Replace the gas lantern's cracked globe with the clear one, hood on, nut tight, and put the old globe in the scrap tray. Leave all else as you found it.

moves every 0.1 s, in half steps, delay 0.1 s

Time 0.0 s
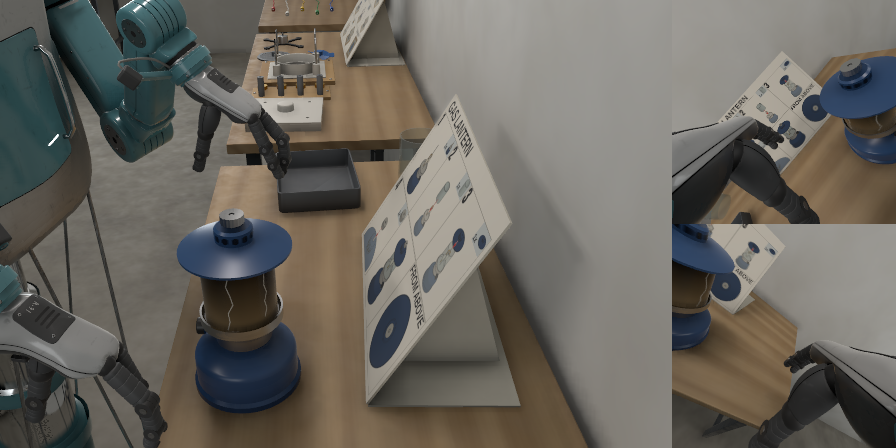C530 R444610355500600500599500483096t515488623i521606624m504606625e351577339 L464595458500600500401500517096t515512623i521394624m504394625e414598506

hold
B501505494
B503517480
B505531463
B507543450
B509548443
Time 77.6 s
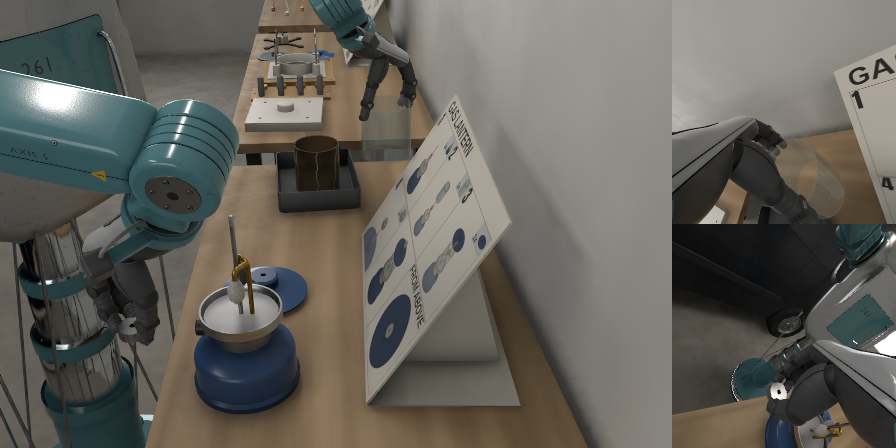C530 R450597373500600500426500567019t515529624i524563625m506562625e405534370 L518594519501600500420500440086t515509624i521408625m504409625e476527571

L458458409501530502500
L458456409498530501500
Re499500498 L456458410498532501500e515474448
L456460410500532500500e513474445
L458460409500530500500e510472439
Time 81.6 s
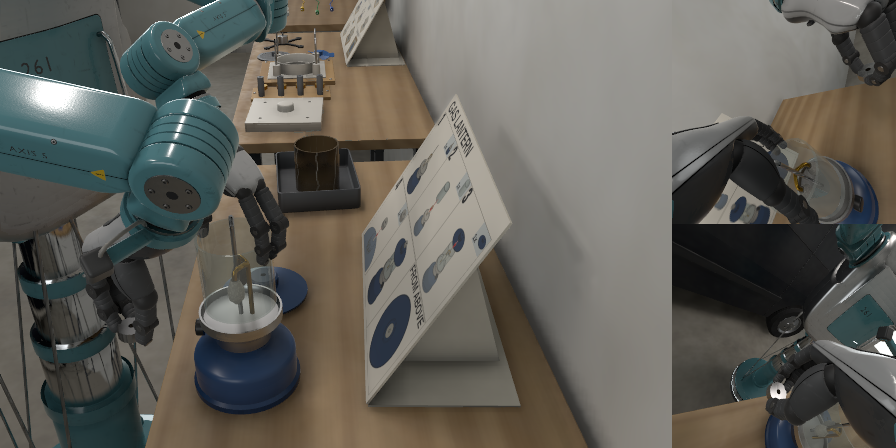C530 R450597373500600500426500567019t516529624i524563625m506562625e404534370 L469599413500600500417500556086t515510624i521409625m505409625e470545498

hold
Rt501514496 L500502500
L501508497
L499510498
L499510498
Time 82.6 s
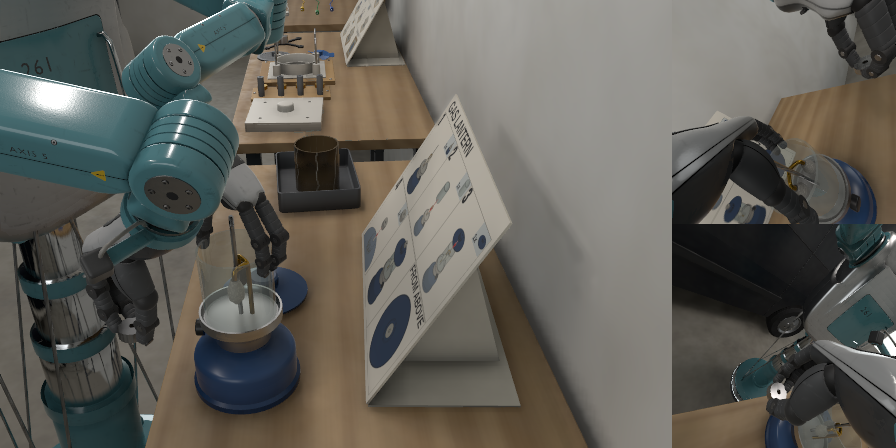C530 R450597373500600500426500567019t516529624i524563625m506562625e404534370 L469603413500600500417500556086t515509624i521409625m505409625e468549498

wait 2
L500500500t500492502i499506500m500504500
Lt500501500i501500500m501500500
Li500499500m500499500
L500498500t500501500i500498500m500498500
L500486500i499498500m500498500
L501470502t500501500i500498500m500497500
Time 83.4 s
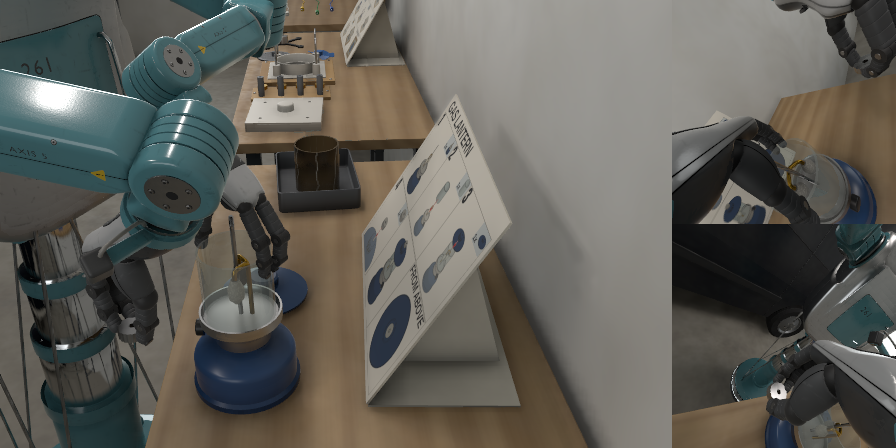C530 R450597373500600500426500567019t516529624i524563625m506562625e404534370 L469602413500600500417500556091t516512623i521406625m504407625e469549498

L500454504t500506497i500492500m500488500
L503446510t500507496i500487498m500485499
L508456534t499504498
L514476560t499500500
L514506580500498500500t500497502e535504572
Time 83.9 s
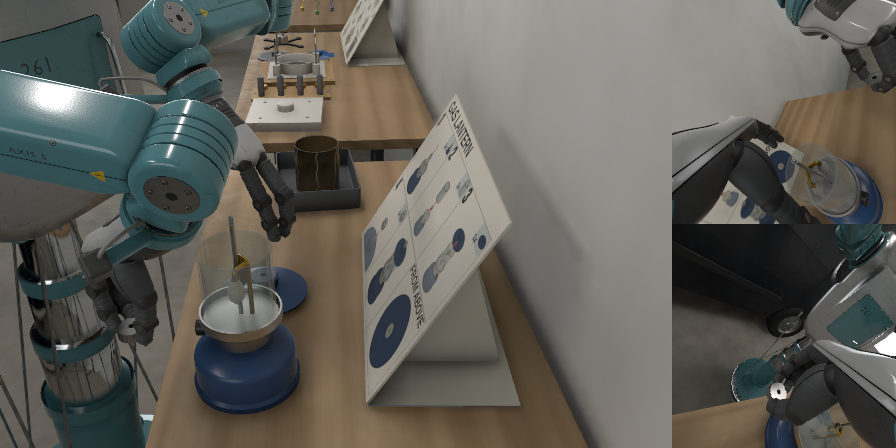C530 R450597372500600500426500567019t516529624i524563625m506562625e404534370 L471591420500600500417500556096t515517621i521393623m504392624e473545504

L512532588e531514578
L507548588501498502500t500498501e525524579
L504558585501498502500e516530574
L501564580
L498572574500498500500
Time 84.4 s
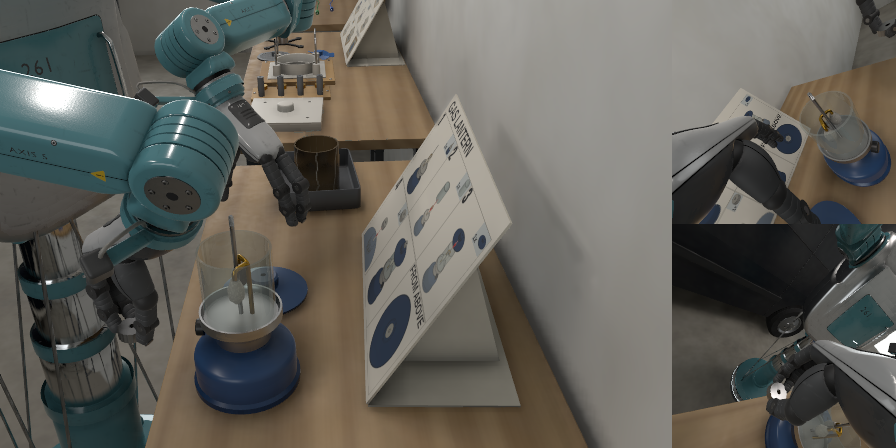C530 R450597373500600500426500567019t516529624i524563625m506562625e404534370 L472604443500600499416500555096t515514622i521392623m504391624e479551525

L496576569
L492580562503498501500
L490584552503498501500e489536541
Rt501514496 L491584540e486534531
L494570525500498500500e486532518
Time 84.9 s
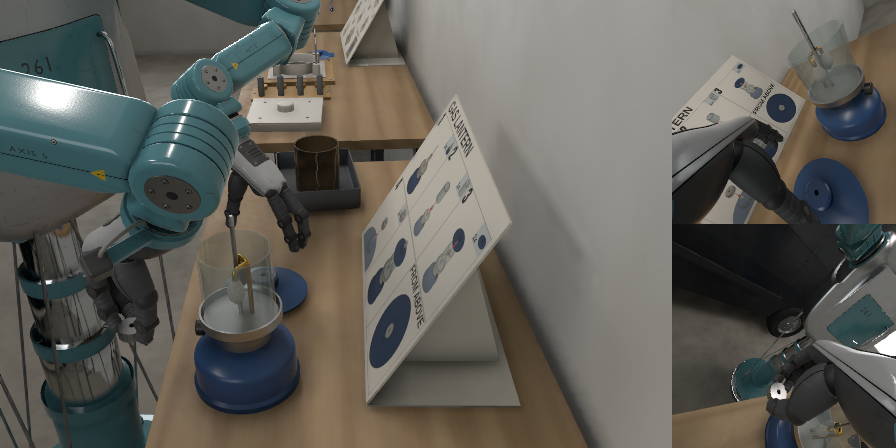C530 R450597373500600500426500567019t515529624i524563625m506562625e404534370 L470625458500600500415500553096t515514622i521392623m504391624e477562538

L497552512e490524507
L499528503
hold
hold
hold
hold
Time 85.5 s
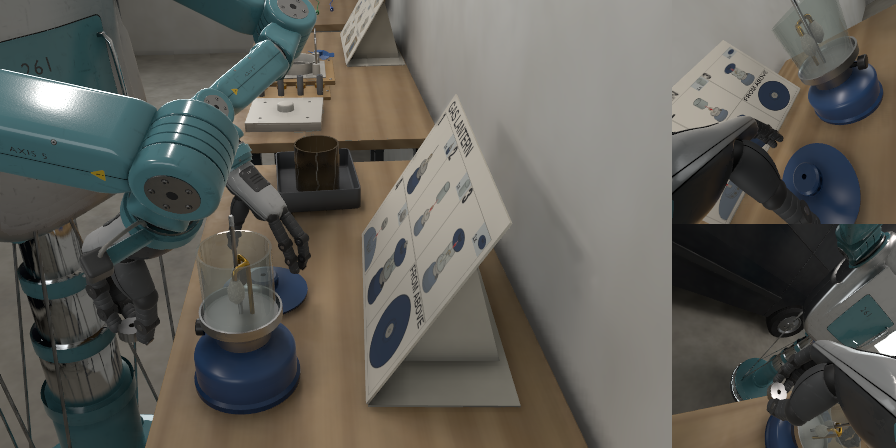C530 R450597373500600500426500567019t515529624i524563625m506562625e404534370 L470632460500600500415500553096t515514622i521392623m504391624e475565539

L500514500t500497501i500502501m500503501
L498526501t500491502i500507502m500509501
L496536502t500488502i500511502m500512501
L498540501m500512500
L500536500t500492500i500509500m500512500
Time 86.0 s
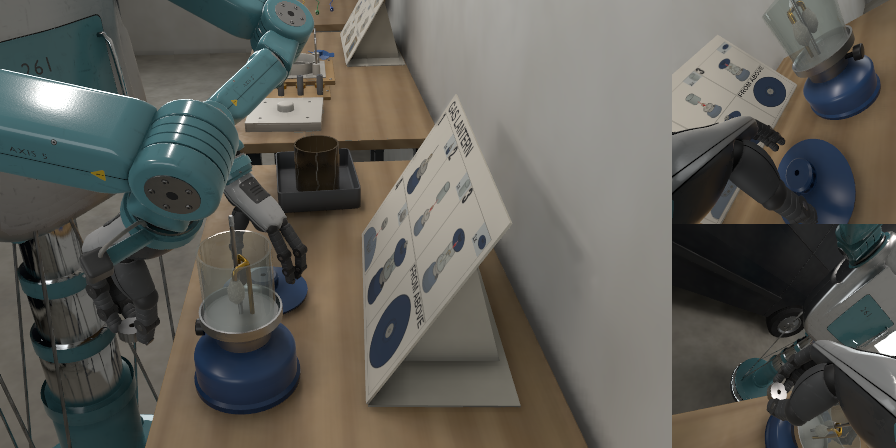C530 R450597373500600500426500567019t515529624i524563625m506562625e404534370 L470639460500600500415500553085t516503624i521403625m504403625e473569539

L500526500t500489500i500511500m500512500
Lt500488500i500512500m500512500
L500504500t500488500i500513500m500512500
Lt500489500i500512500m500512500
Lt500489500i500512500m500512500
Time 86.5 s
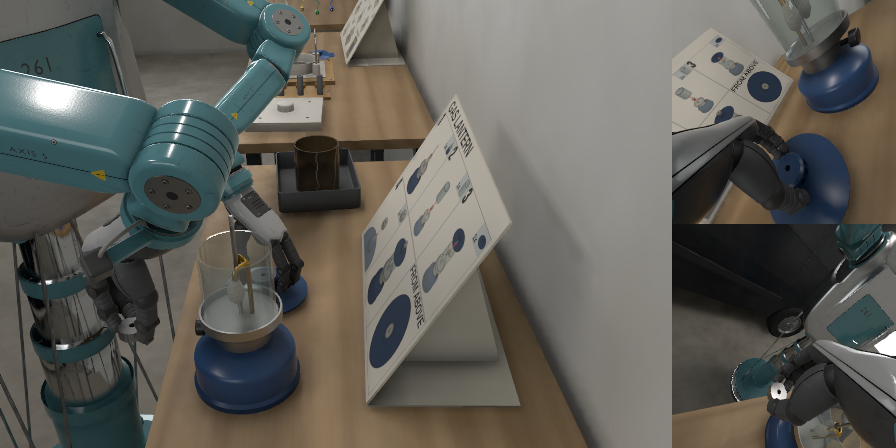C530 R450597373500600500426500567019t515529624i524563625m506562625e404534370 L470643460500600500415500553050t515487624i521421625m505423625e472571538

Lt500490500i500512500m500512500
Lt500503500i500511500m500507500
Lt500497499i500502499m500499499
Lt501488498i500503499m500499499
Lt501481497i499504498m500501498
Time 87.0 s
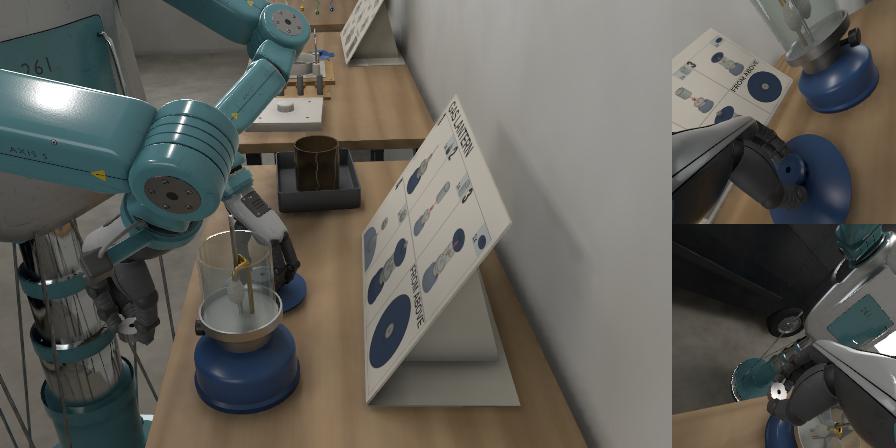C530 R450597373500600500426500567019t515529624i524563625m506562625e404534370 L470643460500600500415500553040t515484624i521428625m504430625e472571538

Lt501485498i499507498
Lt501484498i499512498m500507499
Lm500507499
L500496500t501485497
L500486500
L500472500e509482500
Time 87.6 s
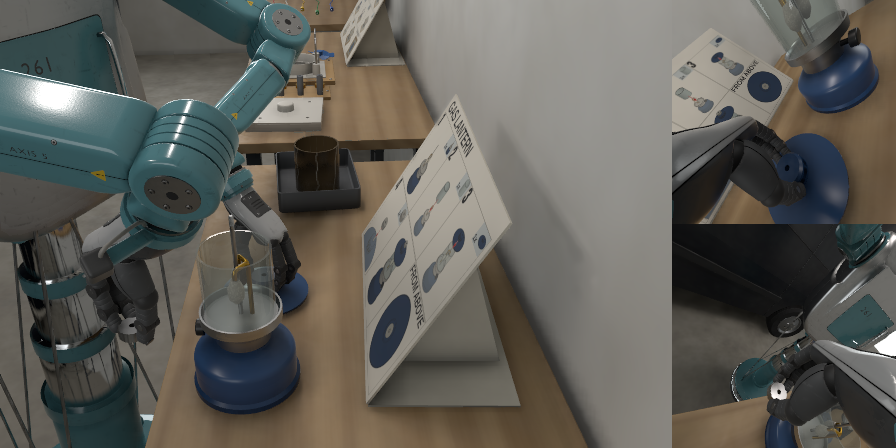C530 R450597373500600500426500567019t515529624i524563625m506562625e404534370 L470642460500600500415500553038t515482625i521428626m504430625e473570539

L500450500e516472501
L499430498e519466502
L499408494e521458501
L499394489500502500500e522450494
L497388484e522444487
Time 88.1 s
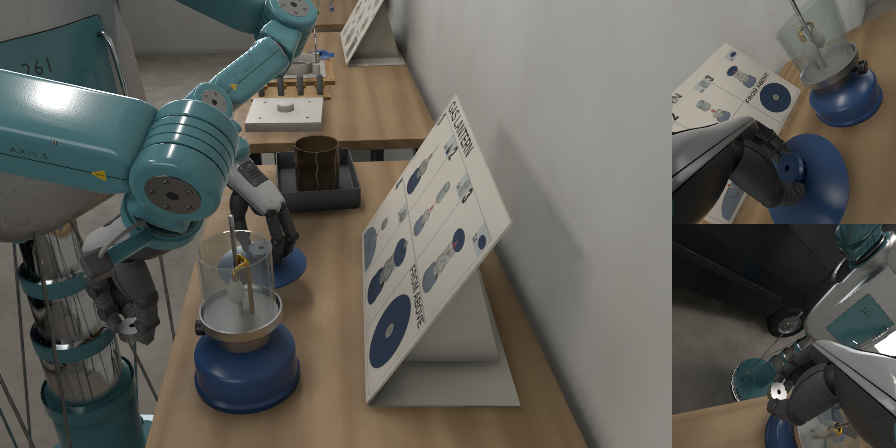C530 R450597373500600500426500567019t515529624i524563625m506562625e404534370 L470624459500600500415500553038t515482624i521428626m504430625e478560539

L497390479500502500500
L495392471
L495394462503502501500
L493398450503504501500e507446446
L493404439e502444437
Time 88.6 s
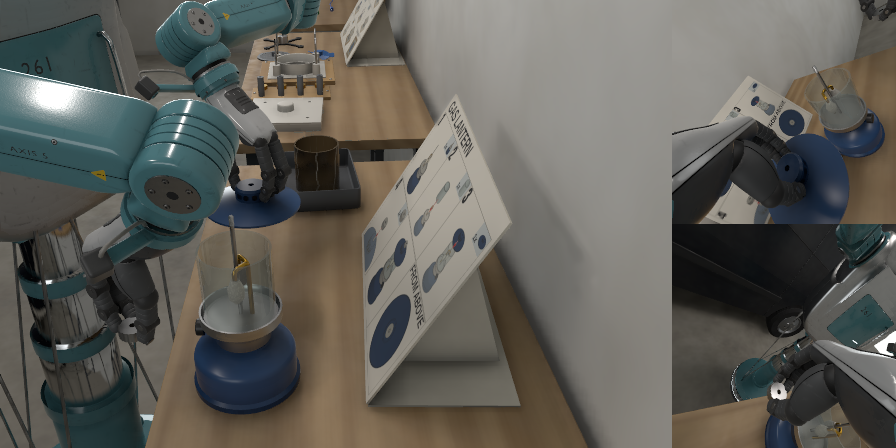C530 R450597373500600500426500567019t515529624i524563625m506562625e404534370 L469595451500600500416500555038t515482624i521428626m504430625e481547529

L494414427500502500500e494450429
L495424418e487452424
L497436408
L501452402
L504478403
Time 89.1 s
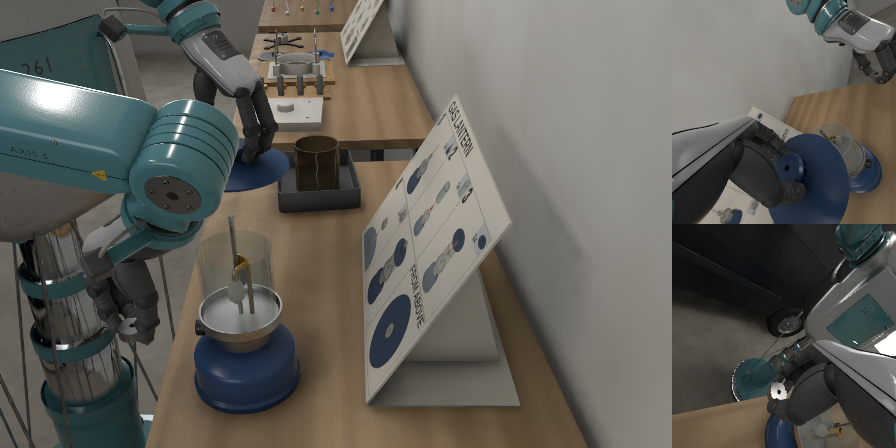C530 R450597373500600500426500567019t515529624i524563625m506562625e404534370 L467575430499600501417499556038t515482624i521428626m504430625e476535507

L505504411e464484431
L506528439e475488459
L507540472e489502483
L505530493
hold
